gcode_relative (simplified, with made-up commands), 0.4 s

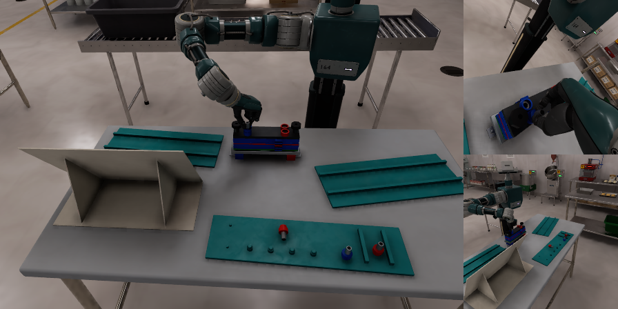R 366 -239 143, -3 3 -100, -74 68 4, 0, tips 16 37 124, 17 58 125, 6 46 62, -10 44 56, -22 42 50. Base. Camera 1182 -18 751, -71 -24 -66, -29 96 -4

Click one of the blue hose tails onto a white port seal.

G91 G1 X-0.2 Y0.1 Z-0.1 A0.0 B0.0 C0.0 S4.5
M100 (thumb) -2.8 -28.8 10.2
M100 (index) -4.2 26.7 10.1
